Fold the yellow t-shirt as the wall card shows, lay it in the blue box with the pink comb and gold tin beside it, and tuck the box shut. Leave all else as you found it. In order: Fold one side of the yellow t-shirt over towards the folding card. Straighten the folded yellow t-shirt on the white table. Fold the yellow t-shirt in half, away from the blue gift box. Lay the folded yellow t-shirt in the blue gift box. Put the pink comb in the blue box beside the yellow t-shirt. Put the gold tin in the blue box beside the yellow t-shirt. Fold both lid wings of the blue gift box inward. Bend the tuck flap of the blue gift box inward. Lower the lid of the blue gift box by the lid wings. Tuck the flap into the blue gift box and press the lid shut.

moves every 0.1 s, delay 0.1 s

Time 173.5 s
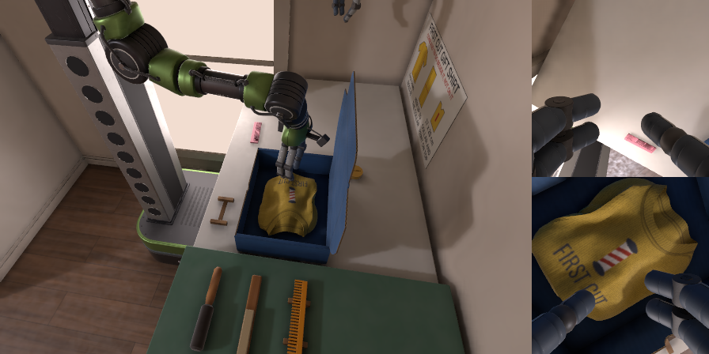C550 R517648384495598480447481418037t500472646i512527647m488527647e429581411 L560599507486599500535505407030t500524646i512477647m488478646e479568526

R496499485506520494500t500497500i500503500m500503500
R497500486505521495500
R497501486504521496500t500497500i500503500m500503500
R497502486503522497500t500498500
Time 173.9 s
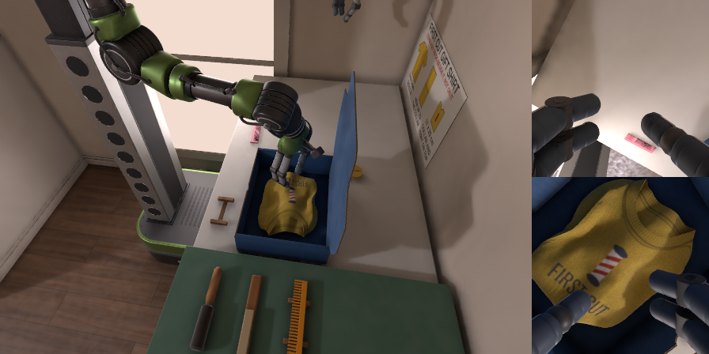C550 R516648380497599487430489430042t500469646i512529647m488529647e427582411 L560599507486599500535505407030t500524646i512477647m488478646e479568526

R497504486503522497500t500498500i500503500m500503500
R497506487502522497500t500498500i500502500
R497507488503521498500t500497500i500503500m500503500
R497509489503521498500i500502500
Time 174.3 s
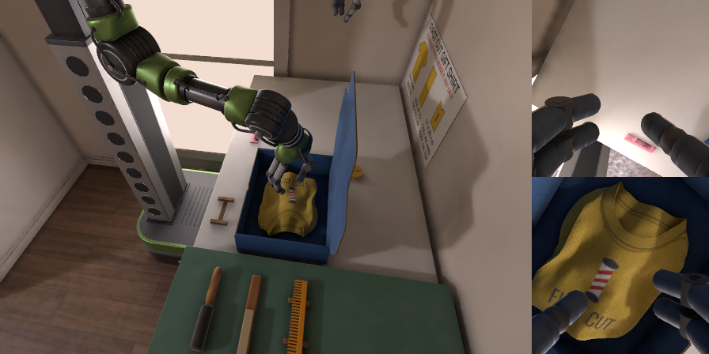C550 R515650375497600492412494452048t500467646i512532647m488532647e425582411 L560599507486599500535505407030t500524646i512477647m488478646e479568526

R498510489503521498500t500497500i500503500m500503500
R498511489502520498500i500502500m500502500
R498511490502519498500t500498500i500502500m500502500
R497511491502518498500i500502500
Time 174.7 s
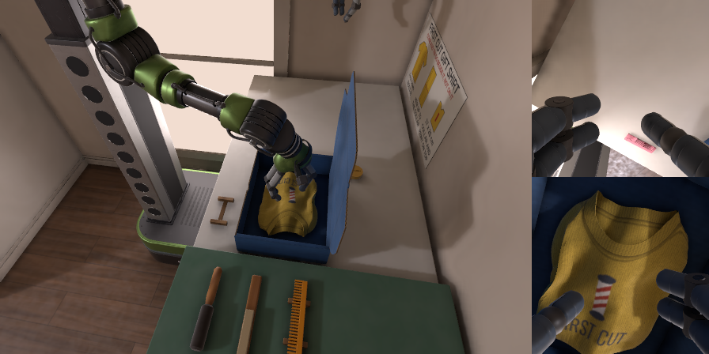C550 R515653371498600495404496472053t500464646i512534647m488534647e425582410 L560599507486599500535505407030t500524646i512477647m488478646e479568526

R497511492502518498500t500498500i500502500m500502500
R497511492502516498500i500502500
R498511493502515498500t500498500i500502500m500502500
R499510494502514499500
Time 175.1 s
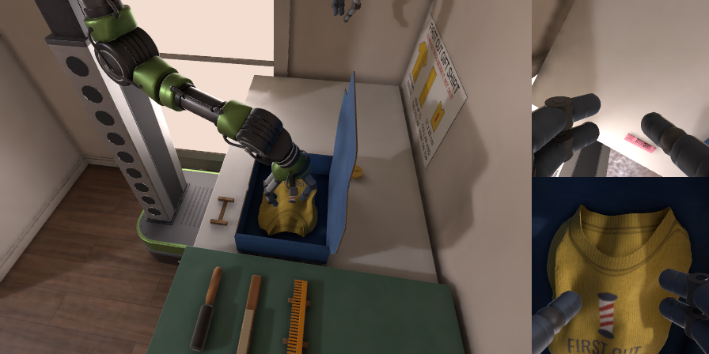C550 R515658368499600499400499493057t500462646i512537647m488536647e424582410 L560599507486599500535505407030t500524646i512477647m488478646e479568526

R499509495501513499500
R499506497m500501500
R499503499500504499500
hold
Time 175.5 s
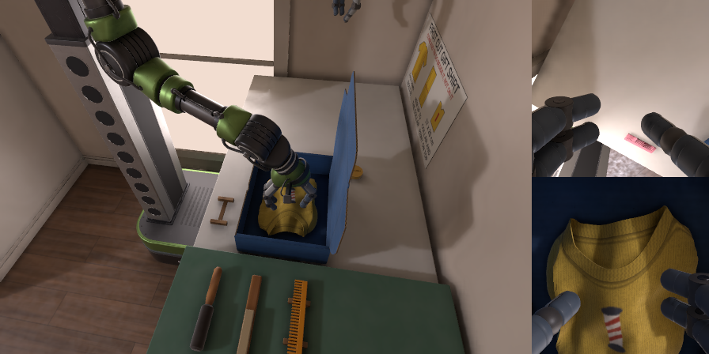C550 R515660367500600500400500505058t500462646i512537647m488537647e425582410 L560599507486599500535505407030t500524646i512477647m488478646e479568526

hold
R499504500
R499510501
R500514501
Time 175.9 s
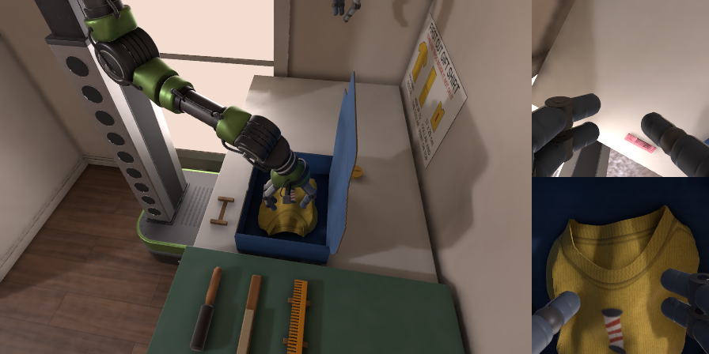C550 R515662367500600500400500505058t500461646i512537647m488537647e425582410 L560599507486599500535505407030t500524646i512477647m488478646e479568526

R500515501
R501515501
R500515501t500498500i500502500m500502500
R500512501
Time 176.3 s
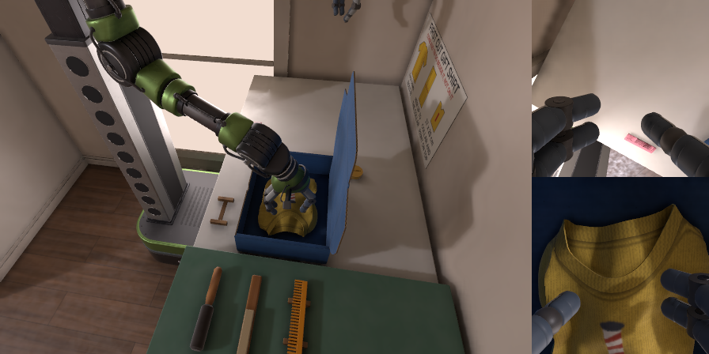C550 R515667367500600500400500505059t500461646i512538647m488538647e427582409 L560599507486599500535505407030t500524646i512477647m488478646e479568526

R499508501t500496500i500504500m500504500
R500505500
R499504500t500496500i500504500m500504500
R500504500
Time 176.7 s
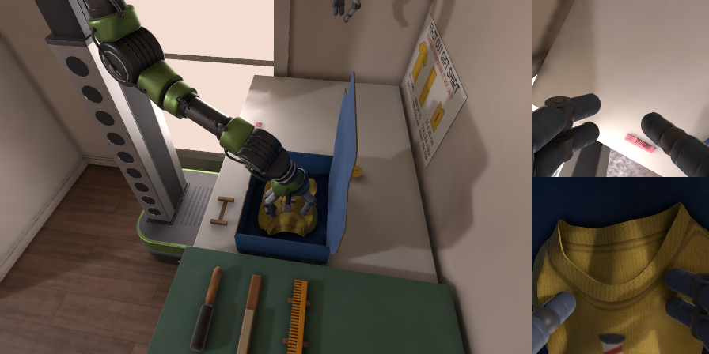C550 R515670367500600500400500505067t500457646i512541647m488541647e428581408 L560599507486599500535505407030t500524646i512477647m488478646e479568526

R499504500t500496500i500504500m500504500
R500504500
R500504500t500496500i500504500m500504500
R500504500
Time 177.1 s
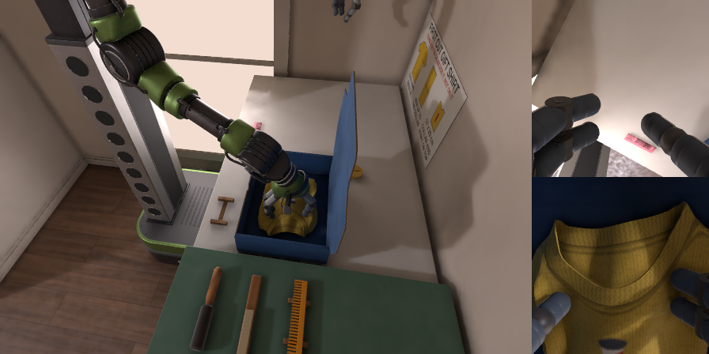C550 R515671367500600500400500505074t500453646i512545647m488545647e429581408 L560599507486599500535505407030t500524646i512477647m488478646e479568526

R499504501t500496500i500504500m500504500
R499505501
R499504501t500498500
hold
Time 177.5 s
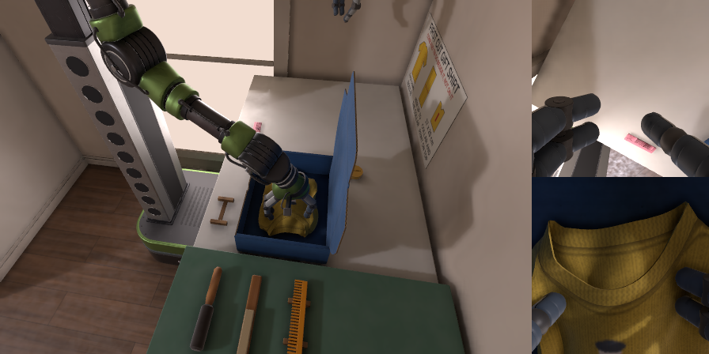C550 R515673367500600500400500505080t500451646i512548647m488548647e429581408 L560599507486599500535505407030t500524646i512477647m488478646e479568526

R499501500
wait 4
Rm500501500
hold
Rt500499499
Rm500502500
hold
Rt500498500
Ri500501500m500502500
R499501501t500498501
R499502501t500497500i500502500m500503499
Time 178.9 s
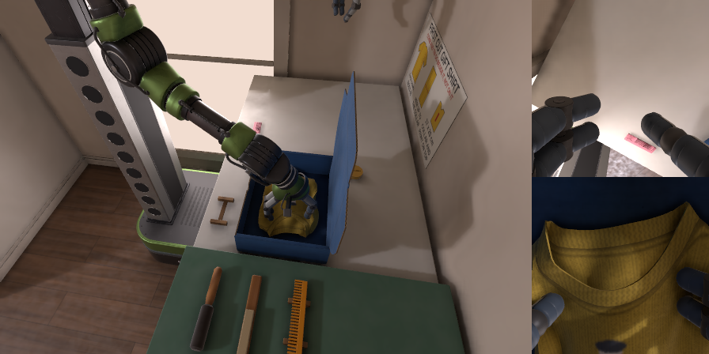C550 R515673367500600500400500505082t500449645i512549647m488549647e430581407 L560599507486599500535505407030t500524646i512477647m488478646e479568526

R499503500t500497500
R499503500t500497500i500503500m500504500
R499503500t500497500i500502500
R499503500i500502500
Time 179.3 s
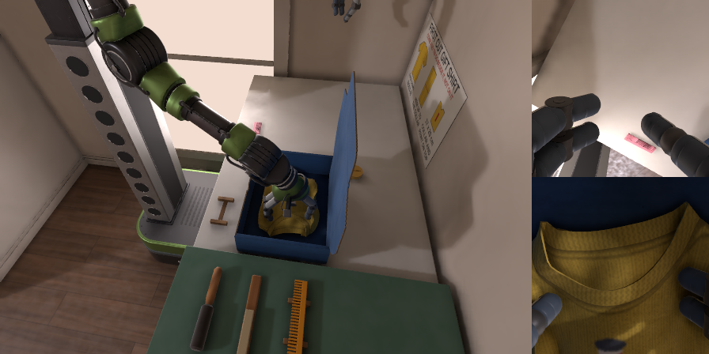C550 R515674367500600500400500505086t500447645i512550647m488552646e430581407 L560599507486599500535505407030t500524646i512477647m488478646e479568526

R500502498m500502500
R500501496
R500500495m500501500
R500500495i500501500
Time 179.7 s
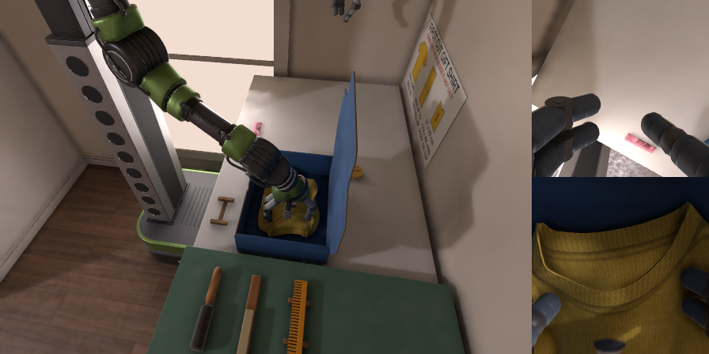C550 R516675367500600500400500505088t500447645i512551647m488553647e431580406 L560599507486599500535505407030t500524646i512477647m488478646e479568526

R500500495
R500500494t500499500
R500500494i500501500m500499500
R500500495
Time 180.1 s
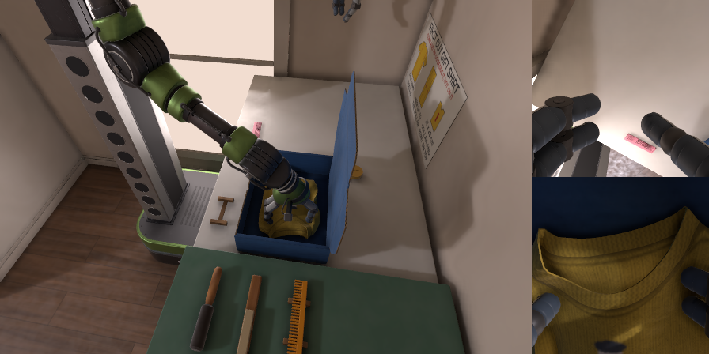C550 R516675365500600500400500505088t500447645i512551647m488553647e432580406 L560599507486599500535505407030t500524646i512477647m488478646e479568526

hold
hold
hold
Rt500500501
Rt500500501
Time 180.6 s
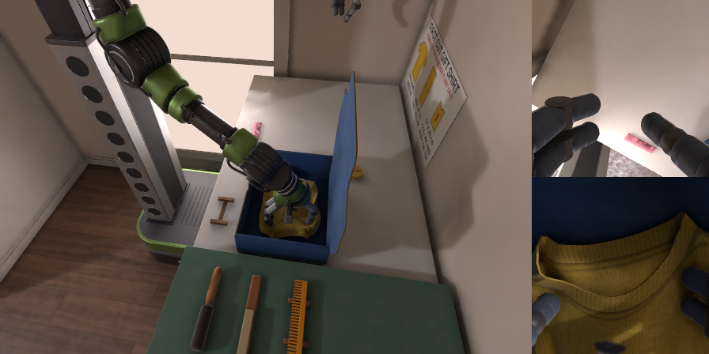C550 R516675364500600500400500505087t500448646i512552647m488552646e432580405 L560599507486599500535505407030t500524646i512477647m488478646e479568526

Rt500501500
Rt500500499i500499500m500499500
Rt500505499i500495500m500495500
Rt500510500i500491500m500490500
hold
Ri500493500m500493500
Rt500504500i500494500m500495500
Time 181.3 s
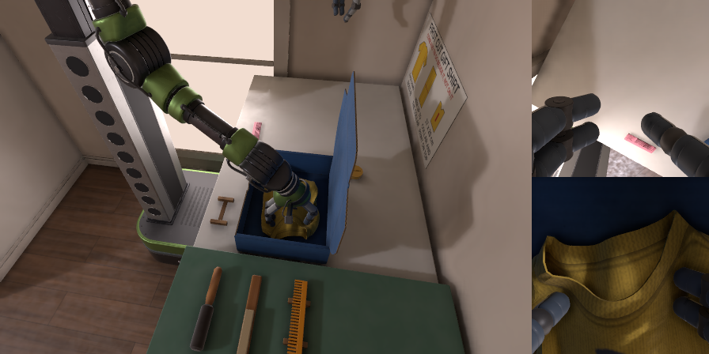C550 R516675364500600500400500505073t500455646i512545647m488545646e432580405 L560599507486599500535505407030t500524646i512477647m488478646e479568526

Rm500496500
hold
Ri500497500m500497500
hold
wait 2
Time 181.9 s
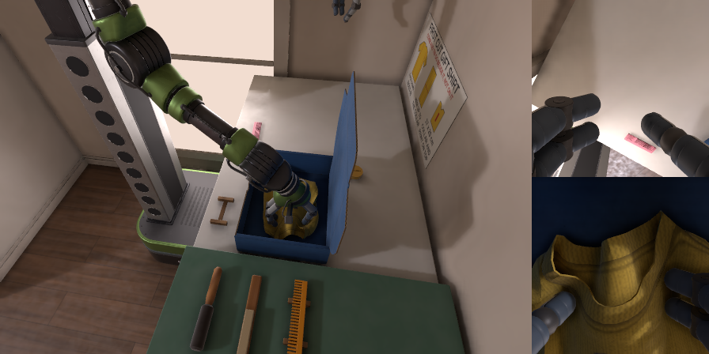C550 R516675364500600500400500505064t500458646i512539647m488539646e432580405 L560599507486599500535505407030t500524646i512477647m488478646e479568526

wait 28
R499501500
hold
R499502500
R500501499
R500501497
R500501496
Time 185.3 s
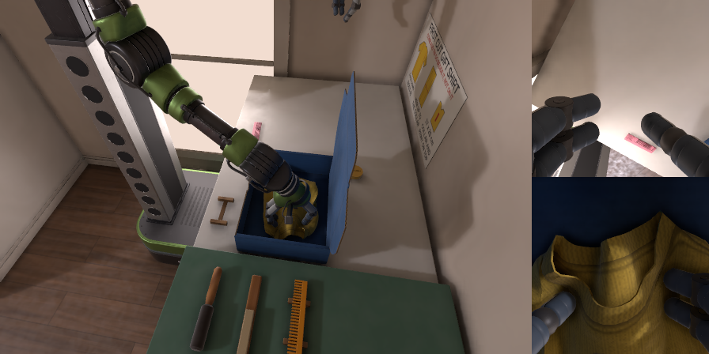C550 R516676364500600500400500505064t500458646i512539647m488539646e433580405 L560599507486599500535505407030t500524646i512477647m488478646e479568526

R500501495
R501501495
R501500496
R501500496
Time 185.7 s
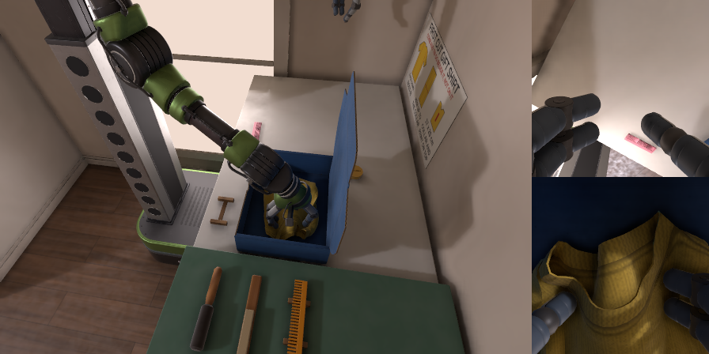C550 R517676362500600500400500505063t500459646i512539646m488539646e434579404 L560599507486599500535505407030t500524646i512477647m488478646e479568526

R500500496
R500501495
R500501496
R500500497
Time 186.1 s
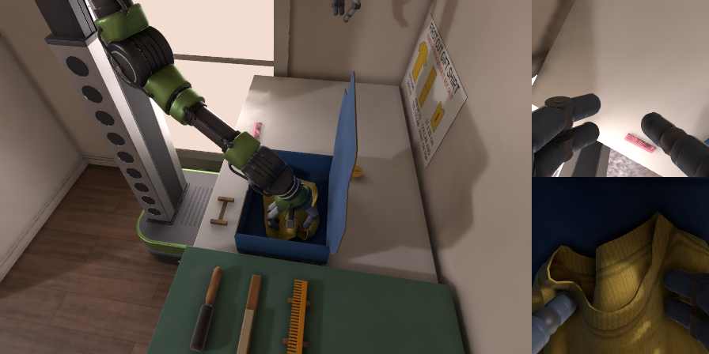C550 R517676361500600500400500505063t500459646i512539646m488539646e435579403 L560599507486599500535505407030t500524646i512477647m488478646e479568526

R500500498
hold
hold
hold
